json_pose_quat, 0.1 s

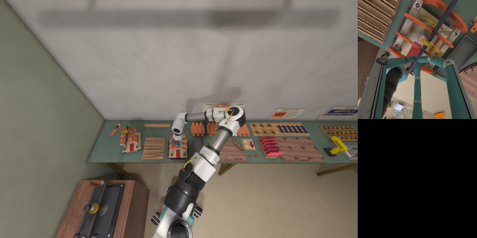R 250 -454 182, 1 -1 -100, -85 -53 0, 0, tips 0 -9 199, 4 3 199, -4 3 198. Base. Head -59 53. Camera 15 -72 1154, 31 -51 -80, -86 -51 0
{"arm": {"position": [0.250, -0.454, 0.182], "rotation": [0.002, 0.873, -0.487, 0.004], "gripper": 0.000, "thumb": [0.000, -0.009, 0.199], "index": [0.004, 0.003, 0.199], "middle": [-0.004, 0.003, 0.198]}, "base": [0.000, 0.000, 0.000], "head": [-1.035, 0.926]}

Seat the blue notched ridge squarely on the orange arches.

{"arm": {"position": [0.248, -0.454, 0.178], "rotation": [0.002, 0.873, -0.487, 0.001], "gripper": 0.036, "thumb": [0.000, 0.018, 0.187], "index": [-0.019, -0.021, 0.183], "middle": [0.019, -0.018, 0.184]}, "head": [-1.033, 0.925]}
